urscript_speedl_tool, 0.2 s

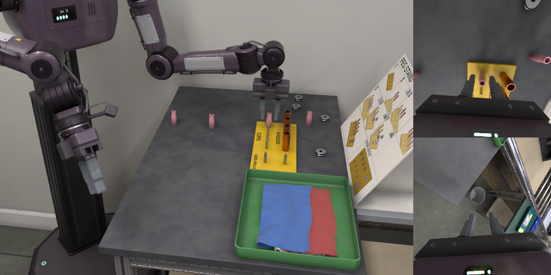R -235 601 812, 33 85 -42, 52 -53 -67, 31. L 197 723 1357, 0 100 0, 98 -1 -18, 33. Base. Camera 1604, 0 51 86, 100 1 0

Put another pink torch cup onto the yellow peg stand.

speedl(in_tool([0.000, 0.000, 0.000, 0.00, 0.00, 0.00]), a=5) # right
rq_move(182) # right
speedl(in_tool([-0.002, 0.005, -0.099, 0.00, 0.00, 0.00]), a=5) # left
rq_move(180) # left
set_base([0.000, 0.000, 0.00])
